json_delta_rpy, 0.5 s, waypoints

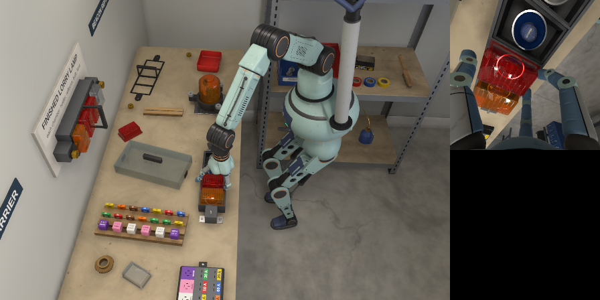R 401 377 65, 0 0 -100, -98 18 0, 83, tips 0 -90 143, 23 18 149, -23 18 149. Base. Camera 506 1306 1323, -8 -65 -76, -99 12 0

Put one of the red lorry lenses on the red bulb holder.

{"arm": {"position": {"x": -1.8, "y": 0.1, "z": 1.0}, "grip": 0.60, "thumb": {"thumb_x": 0.0, "thumb_y": -6.8, "thumb_z": -2.9}, "index": {"index_x": -0.5, "index_y": -0.1, "index_z": 0.0}, "middle": {"middle_x": 1.0, "middle_y": 0.3, "middle_z": 0.3}}, "base": {"forward": 0.0, "left": -0.2, "turn_left": 0.0}}
